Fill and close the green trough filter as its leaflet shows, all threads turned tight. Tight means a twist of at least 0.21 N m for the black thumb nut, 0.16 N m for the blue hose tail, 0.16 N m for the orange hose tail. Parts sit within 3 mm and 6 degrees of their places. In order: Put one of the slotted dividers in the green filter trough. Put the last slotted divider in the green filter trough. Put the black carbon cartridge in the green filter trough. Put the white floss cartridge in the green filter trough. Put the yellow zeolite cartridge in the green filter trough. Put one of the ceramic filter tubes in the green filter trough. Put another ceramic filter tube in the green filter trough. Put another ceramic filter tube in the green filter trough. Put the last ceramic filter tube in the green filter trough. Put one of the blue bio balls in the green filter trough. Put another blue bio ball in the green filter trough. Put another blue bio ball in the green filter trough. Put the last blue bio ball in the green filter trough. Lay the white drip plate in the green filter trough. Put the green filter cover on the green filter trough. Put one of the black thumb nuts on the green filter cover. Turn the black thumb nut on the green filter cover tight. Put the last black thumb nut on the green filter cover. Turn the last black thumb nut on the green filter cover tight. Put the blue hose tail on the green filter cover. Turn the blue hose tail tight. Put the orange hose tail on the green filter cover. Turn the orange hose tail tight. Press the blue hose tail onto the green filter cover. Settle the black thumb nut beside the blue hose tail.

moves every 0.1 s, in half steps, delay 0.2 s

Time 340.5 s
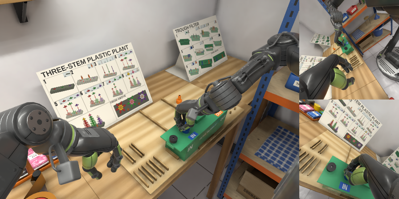C537 R529628376500600500437500578000t528550618i521556623m504561625r487556622l472558610e606566403 L474604320500600500427501432019t515470624i524436626m506435626r490460566l479461560e449560231

R494496499t491504499i500492497r500499500l500499500
R490494497t491502500i500493498m500493498
R487492495t491501500i500494498r500499500l500499500
R484486491t492498501i500495498m500496499r500499500l500499500
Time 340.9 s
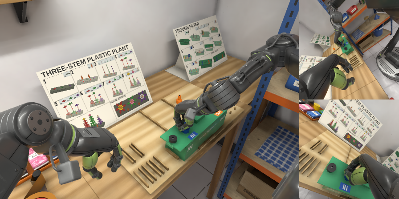C537 R528628377500600500437500578000t526550618i520556624m504560625r487555622l472557610e604567403 L474604320500600500427501432019t515470624i524436626m506435626r490460566l479461560e449562232

R487478491t491486506i501502501m500500501r500504500l500504500
R493470492m500502501r500504500
R498462495t493489504r500504500
R501458498
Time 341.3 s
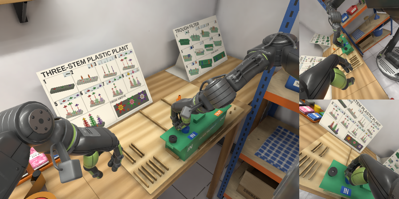C537 R525626376500600500437500578000t522546621i520557625m504556624r487555622l472557610e601566403 L474604320500600500427500432019t515470624i524436626m506435626r490460566l479461560e449562232

R502464501
R503480499
hold
hold
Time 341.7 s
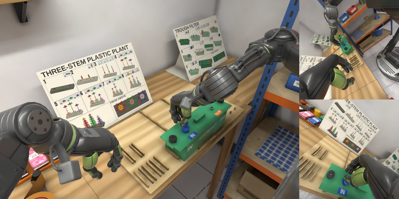C537 R524618375500600500437500578008t515535625i521558625m504558625r487559622l472560610e600562403 L474604320500600500427500432019t515470624i524436626m506435626r490460566l479461560e449562231

hold
R506494531500488500500t500489500i500512500m500512500r500511500l500510500e539490503
R513492564500474500500t500483500i500516500r501511499l500517500e580484500
R518504596500462500500i500515500m500513500l499514500
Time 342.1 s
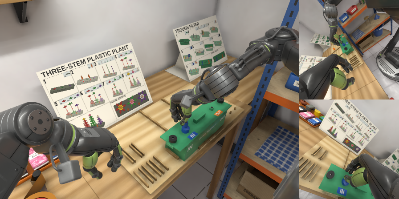C537 R524617376500600500436500577009t515535625i521558625m504559625r487559622l472561610e601562403 L474604320500600500427501432019t515470624i524436626m506435626r490460566l479461560e449562232

R521524618498454499500m500508500r500509500l500509499
R523534626497450501500
R520536622499450502500
R519534612501454503500e528500495
